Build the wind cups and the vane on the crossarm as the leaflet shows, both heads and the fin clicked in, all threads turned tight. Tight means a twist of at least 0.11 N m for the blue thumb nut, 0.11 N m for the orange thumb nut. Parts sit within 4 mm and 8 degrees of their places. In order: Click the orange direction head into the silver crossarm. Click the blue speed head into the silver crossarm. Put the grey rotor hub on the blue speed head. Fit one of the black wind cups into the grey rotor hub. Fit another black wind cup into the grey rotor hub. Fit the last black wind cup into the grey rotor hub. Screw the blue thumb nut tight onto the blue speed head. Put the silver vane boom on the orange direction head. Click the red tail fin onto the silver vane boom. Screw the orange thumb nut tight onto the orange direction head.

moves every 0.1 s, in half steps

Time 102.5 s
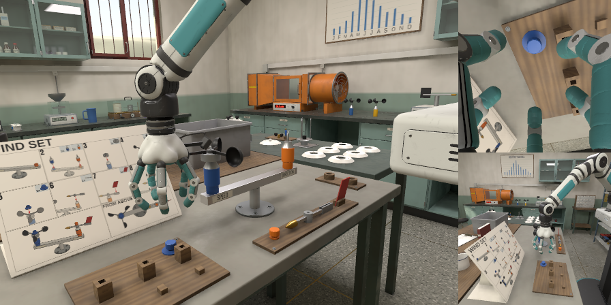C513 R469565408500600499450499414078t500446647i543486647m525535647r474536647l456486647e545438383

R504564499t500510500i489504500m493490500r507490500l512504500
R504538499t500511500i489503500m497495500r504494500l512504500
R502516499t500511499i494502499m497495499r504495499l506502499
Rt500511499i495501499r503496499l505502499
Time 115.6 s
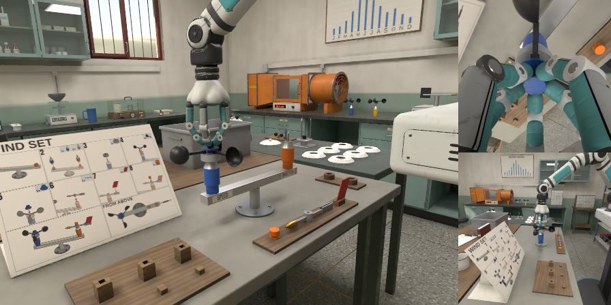C513 R493535440500600500532500405019t500483646i516494645m510514646r490515645l483494646e566419392

R504498499500600500500
R502498499500602500500
R502500499500602500500
R502500499498602501500
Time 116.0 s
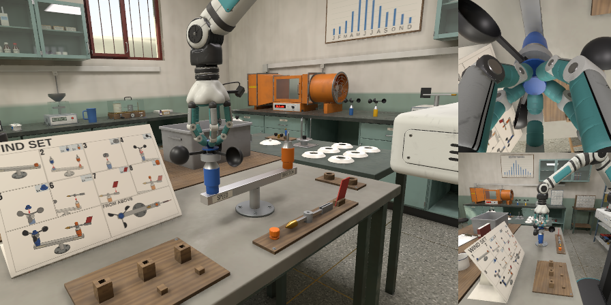C513 R493536440500600500456500410019t500483646i516494645m510514646r490515645l483494646e566420392

R502500499498602501500
R504500499500600500500
R504500499500600500500
R502502499500602500500i483508489r509484489
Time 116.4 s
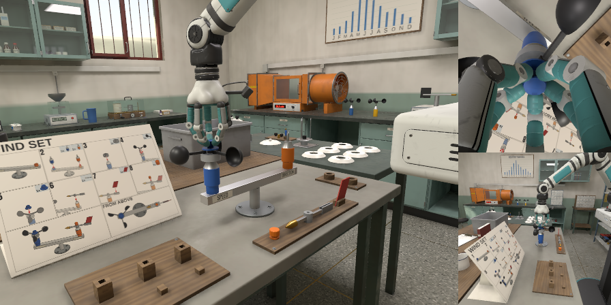C513 R493536440500600500406500466019t500483646i516494645m510514646r490515645l483494646e566420392

R502502499500602500500
R504502499501602502500
R504502501501602502500
R504502501500602500500
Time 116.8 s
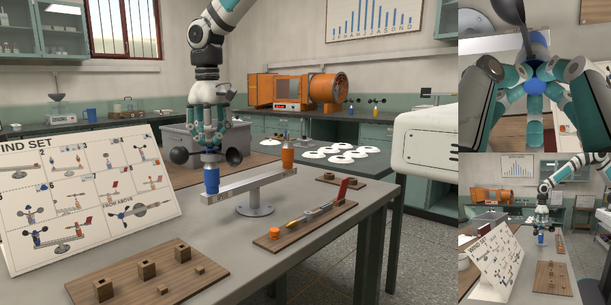C513 R493536440500600501409500542019t500483645i516495645m510514646r490515645l484494646e566419392

R504502501498602501500
R504502499498600501500
R504502499500600500500m488482487l518508489
R504502501500602500500
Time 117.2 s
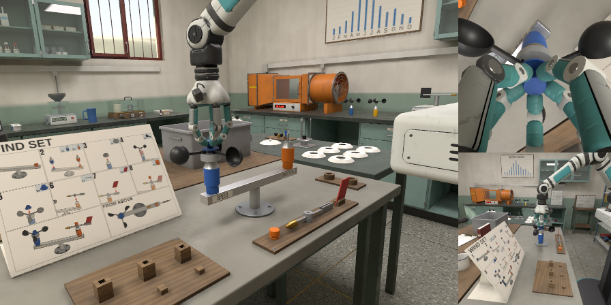C513 R493536440500600500464500593019t500483645i516494645m510514646r490515645l483494646e566420392

R504502501500602500500
R504502501500602500500
R504502499500602500500
R504502499501602502500
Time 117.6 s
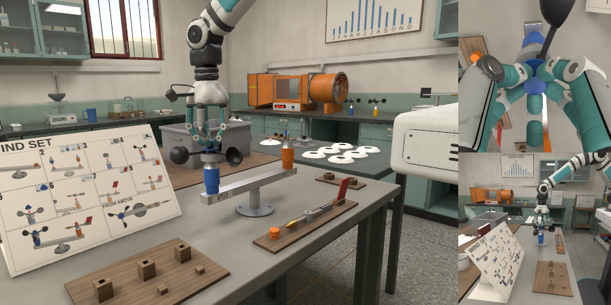C513 R493536440500600500540500592019t500483645i516494645m510514646r490515645l483495646e566420392

R504502499501600502500
R504502499500600500500
R504502501498602501500
R504502499498602501500
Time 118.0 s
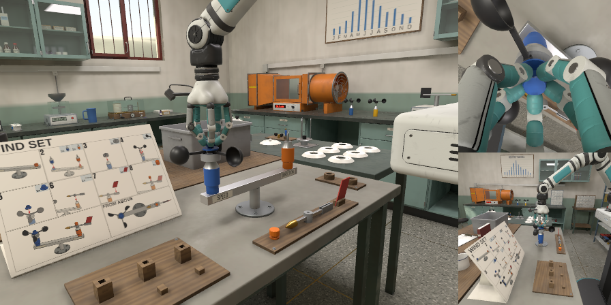C513 R493536440500600500593500538019t500483645i516494645m510514646r490515645l483495646e566420392

R504502499500602500500
R504502499500602500500i484509490r509484490
R504502499500588500500
R504502499500550500500l517509490
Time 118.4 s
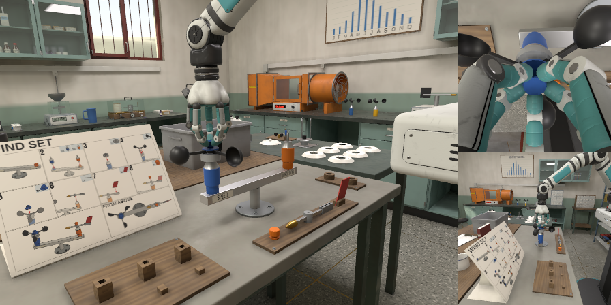C513 R493536440500600500596500471019t500483645i516495645m510514646r490515645l483495646e566420392

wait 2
R504500499t500512494i485507491m489484489r508485491l516508491
R504498499t500505497i493503496m495492495r504493496l507504496
Rt500499500i500501500m500499500r501500500l500500499
R504498499500492500500i501500500m500501500r500501500l499500500
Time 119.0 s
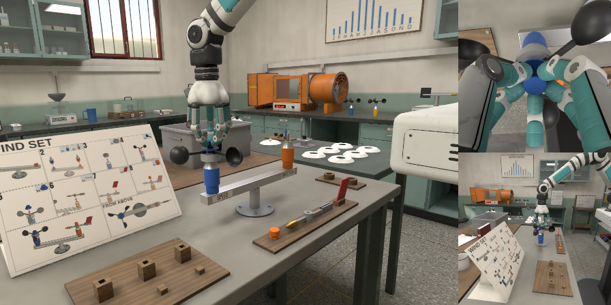C513 R493536440500600500595500469021t500482646i518494646m511515647r489516646l482494646e566420392

R504498499500458500500r499500500
R504498499500418500500t500500499i500500499m500500499r499500500l499500500
R504498499500402500500t500498499i501500499m501501499r499501499l498500499
R504498499500398500500t500497499i503499499m502502499r499503499l497500499
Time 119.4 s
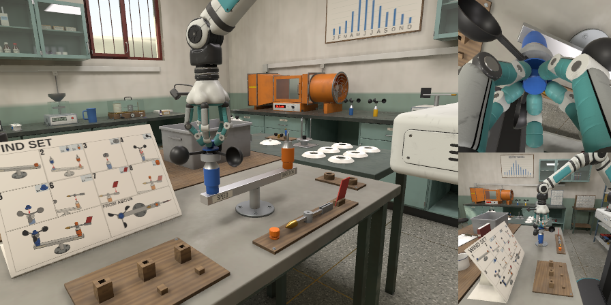C513 R493536440500600500596500528024t500480645i519494645m511517646r488516645l481494646e566420392

R504498499501398502500i503499500m503502500l498500500
R502496501501398502500t500499500m502501500r499501500
R502496501500400500500t500499501i501499501m501501501r500500501l499499501
R502498501500400500500t500499501r499500501
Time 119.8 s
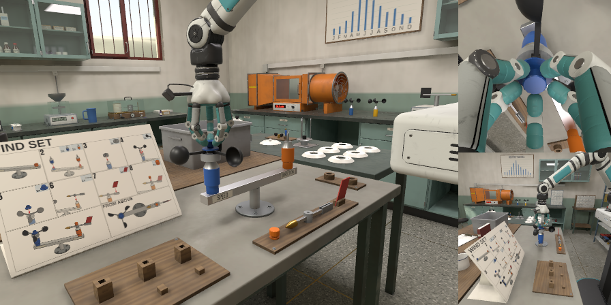C513 R493535440500600500549500587029t500478646i522493646m513518646r487518645l479493646e566419392

R502498499500398500500t500498501i501499501r499501501l499499500
R504498499500398500500m501501500r499501501
R504498499500398500500
R504498501500400500500l499500501
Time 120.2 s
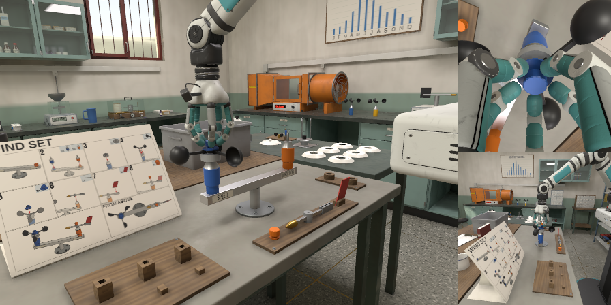C513 R493536440500600500473500596031t500476646i522493646m514519646r486519646l478493646e566420392

R502496501500400500500
R502498499500398500500
R504498499502398499500
R504498499502398499500
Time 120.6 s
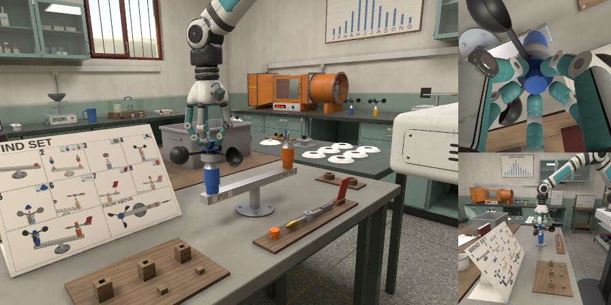C513 R493535440500600501413500550032t500476646i522493646m514520646r486519646l477493647e566420392

R502496499500398500500
R502498499500400500500
R504498499500400500500
R504498499500398500500
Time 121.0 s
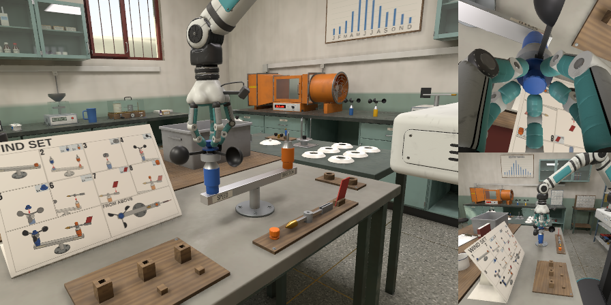C513 R493535440500600500403500475032t500476646i522493646m514520646r486519646l477493647e566419392

R502498499500398500500
R502498501500400500500
R504498501500400500500
R504498499500398500500
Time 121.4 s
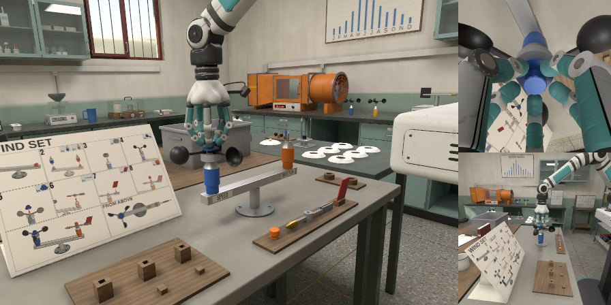C513 R493535440500600500448500415032t500476646i522493646m514520646r486519646l477493647e566420392

R504498499500398500500
R502498499500398500500
R502498499500398500500
R504498499501400502500
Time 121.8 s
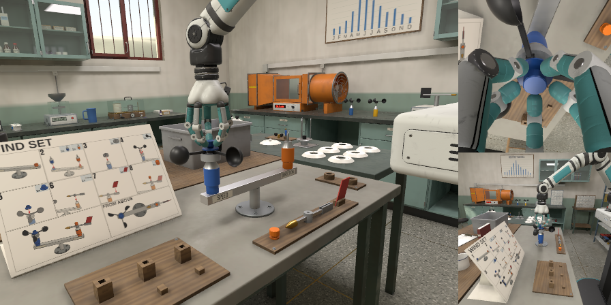C513 R493536440500600500523500403032t500476646i522493646m514520646r486519646l477493647e566420392

R504498499501400502500
R504496501502408499500t500501500i499500500m499499500r501499500l503501499
R502496501502446499500t500504500i496501500m497496500r503496500l506502499
R502498499500482500500l505502500
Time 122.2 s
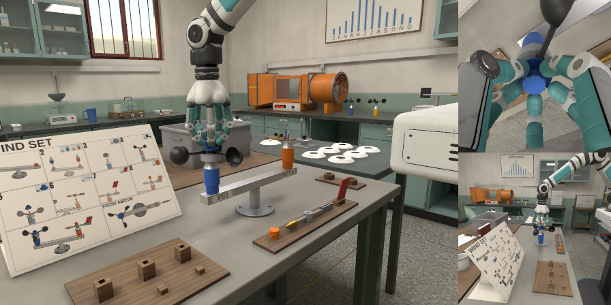C513 R493535440500600500569500428027t500479646i521493646m513518647r488517647l480494646e566419392

Rt500504500i496502500m497496500r503496500l504501500
Rt500504500i496502500m497496500r503496500l504501500
Rt500502499i497501498m498497498r502497498l504501498
Rt500505497i492502496m495493495r506492495l509503495
Rt500509494i487504492m492489491r509488491l514505491
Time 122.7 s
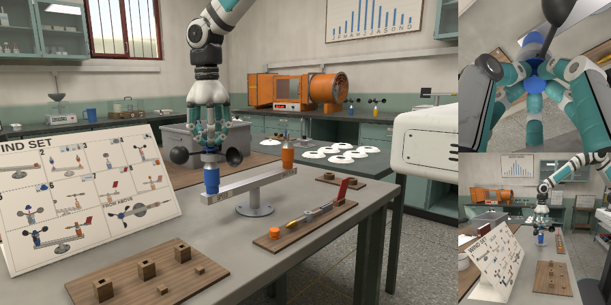C513 R493535440500600500569500428021t500481646i518494646m511515646r489515647l483494647e566420392

R504498499500510500500
R504496501501548502500m492490493
R504496501501584502500t500508496l513504493
R504498499500598500500t500509496i487505493m491490493r508488492l514504492
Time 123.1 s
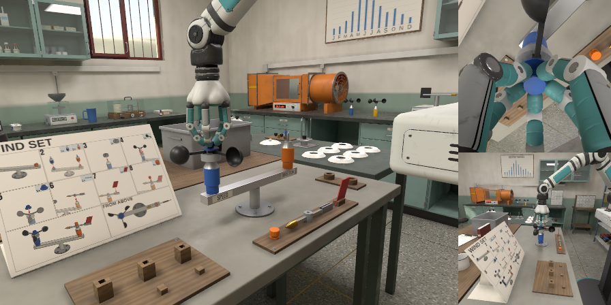C513 R493536440500600500541501409020t500482645i517494645m511514645r490514646l483495646e566419392

R502498499500602500500t500510495i485505492m490488492r509486491l516504491
R502498499498602501500t500512493i484506489m488487490r510485489l518505489
R502498499498602501500i482506489m488486490r511484489l519505489
R504498499500602500500t500512493
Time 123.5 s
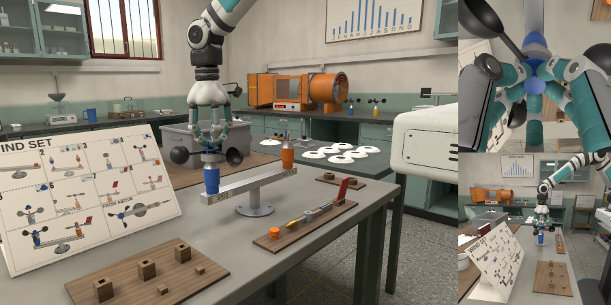C513 R493536440500600500465500406019t500482645i517494645m511514645r490514646l484495646e566420392

R504498499500600500500i483506490
R504500499500600500500
R502500499500602500500
R502500499500602500500
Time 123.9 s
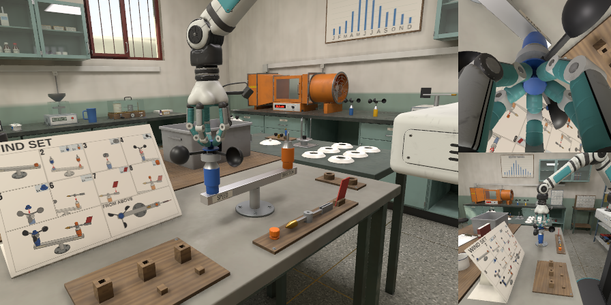C513 R493536440500600500410500457019t500482645i517494645m511514645r490514646l484495646e566420392

R504500499501602502500
R504500499501602502500
R502502499498602501500
R502502499498602501500
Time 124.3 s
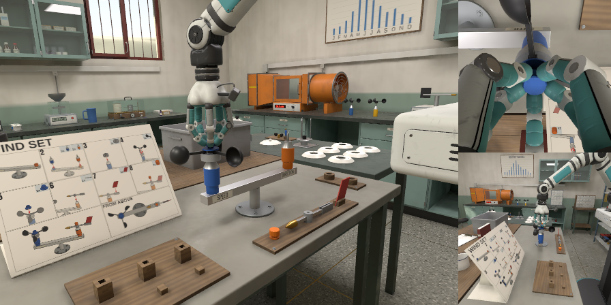C513 R493536440500600501403500524019t500482645i517494645m511514645r490514646l484495646e566420392

R504502499500602500500
R504502499500600500500
R504502499500600500500
R504502499501602502500m487487490r512485489
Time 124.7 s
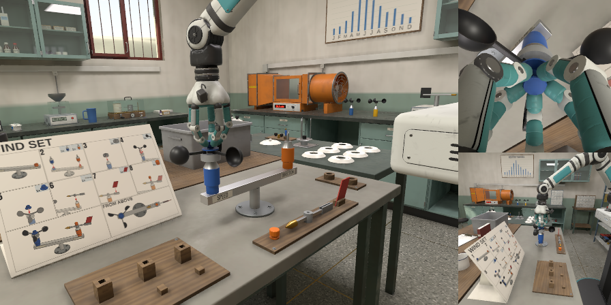C513 R493536440500600500447500585019t500482645i517495645m511514645r490514646l484495646e566420392

R504502499501602502500
R502500501498602501500
R502500501498602501500
R504502501500602500500
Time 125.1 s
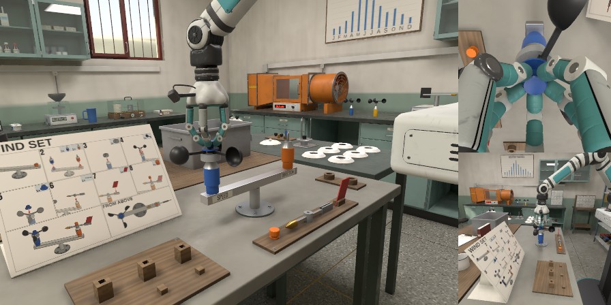C513 R493536440500600500531500595019t500482645i517495645m510514645r490514646l484495646e566420392

R504500499500600500500
R504500499501600502500
R504500499501602502500
R504500499500602500500
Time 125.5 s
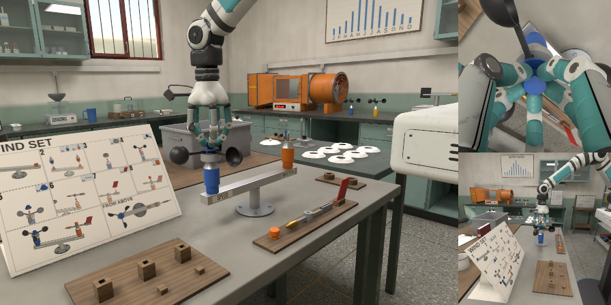C513 R493536440500600500584500555019t500482645i517495645m511514645r490514646l484495646e566420392

R504500501500602500500
R504500501500602500500
R504500501500588500500
R504500499500550500500
